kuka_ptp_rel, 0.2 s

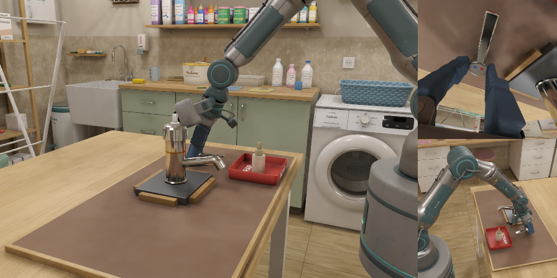R joints -22 33 105 1 21 -2, 606 230 50, 31 13 -94, -38 92 0, 37. Torso joints 159. Camera 49 972 354, 54 -80 -26, -83 -56 1

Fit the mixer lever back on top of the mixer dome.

PTP_REL {A1 -1.35, A2 -3.24, A3 -1.40, A4 -1.72, A5 4.70, A6 3.58}
GRIP(0.0)
